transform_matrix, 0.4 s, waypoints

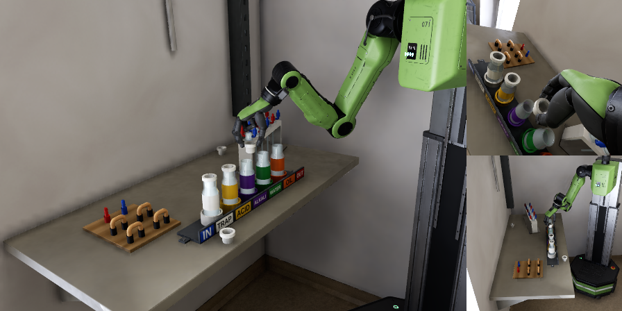R 462 -280 967, 1 0 -100, 84 -54 1, 32, tips 14 24 124, 24 71 125, 6 72 125, -10 43 56. Base. Camera 942 805 1344, -34 -88 -33, -93 38 -4
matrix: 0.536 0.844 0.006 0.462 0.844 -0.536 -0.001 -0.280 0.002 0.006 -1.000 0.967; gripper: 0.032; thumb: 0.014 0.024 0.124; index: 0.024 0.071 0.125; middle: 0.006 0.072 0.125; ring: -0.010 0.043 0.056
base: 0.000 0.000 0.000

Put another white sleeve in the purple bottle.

matrix: 0.510 0.860 0.007 0.470 0.860 -0.510 0.000 -0.275 0.003 0.006 -1.000 0.965; gripper: 0.018; thumb: 0.016 0.045 0.118; index: 0.023 0.060 0.122; middle: 0.006 0.061 0.122
base: 0.000 0.000 -0.001
